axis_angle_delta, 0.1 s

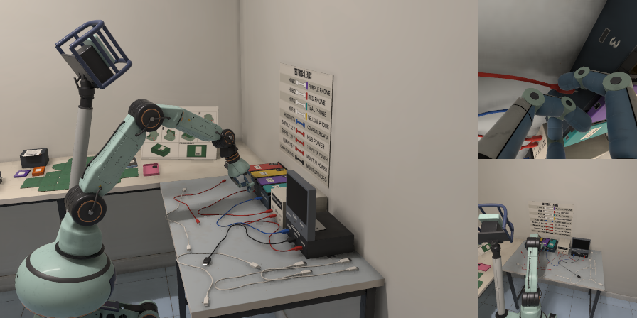R 605 151 35, 39 -7 -92, 90 -17 40, 19, tips 0 27 100, 12 3 134, -12 3 134. Base. Camera 170 -1496 710, 22 93 -30, 97 -24 -2

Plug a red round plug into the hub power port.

position: 0.0 0.0 0.2; rotation: -0.43 0.90 -0.10 0.1; gripper: 0.4; thumb: 0.0 0.1 0.0; index: -1.0 -0.2 -0.5; middle: 1.1 -0.2 -0.6
base: 0.0 0.0 0.0
